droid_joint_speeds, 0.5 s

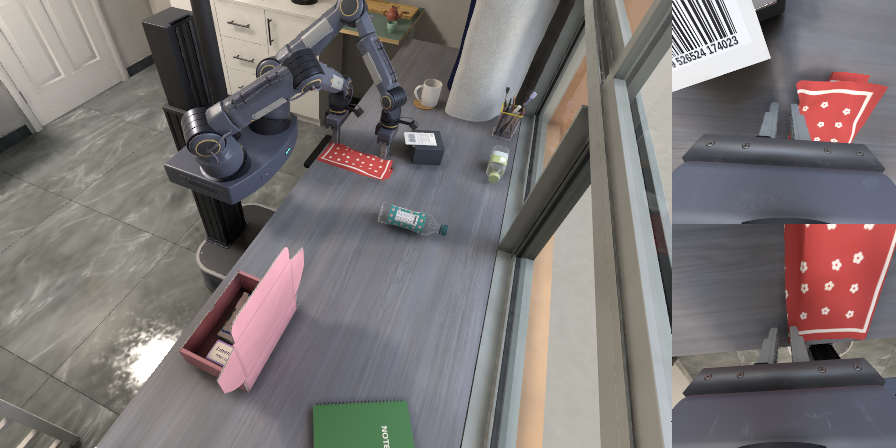R joints -43 74 27 79 -46 59 91, 299 237 22, 1 -2 -100, 0 -100 2, 16. L joints 15 44 14 96 -41 47 26, 498 237 21, 0 -2 -100, 1 -100 2, 16. Torso joints 477. Base. Camera 759 -885 891, -24 62 -75, 91 40 4

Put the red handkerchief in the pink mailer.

[0.24, -0.42, 0.15, 0.38, 0.02, 0.08, -0.31, 0.86, -0.08, -0.18, 0.15, -0.06, 0.09, 0.31, -0.29, 0.86, -0.001, 0.000, 0.000, 0.000]
